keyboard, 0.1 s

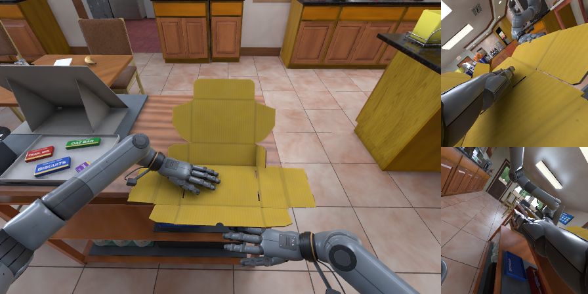R 99 601 177, -38 92 8, -89 -39 22, 29, tips 58 103 74, 34 144 95, 6 153 101, -22 143 99. L -105 588 383, 30 95 -5, -94 31 12, 28, tips 58 -103 74, 33 -142 97, 6 -153 100, -22 -144 97. Base. Head 0 45. Camera 1398, 0 71 71, 100 0 0

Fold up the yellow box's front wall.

R> d1 r9 w3 ring 0 -2 1 L> x15
